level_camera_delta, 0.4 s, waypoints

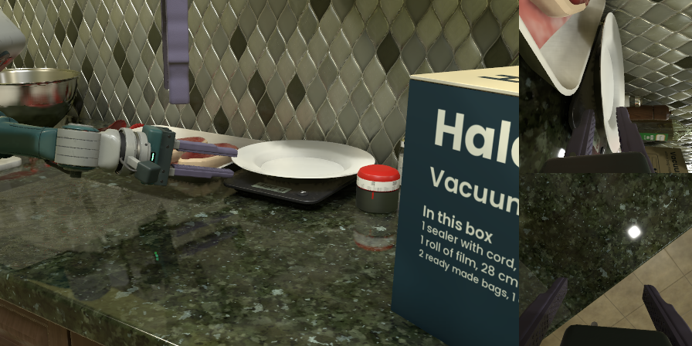R -81 84 578, 0 100 0, 20 0 -98, 80. L -49 254 896, 88 21 44, 19 -98 10, 22. Camera 1214, 0 29 96, 100 -1 0

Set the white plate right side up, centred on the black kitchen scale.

R500500500 L466460483496500507500
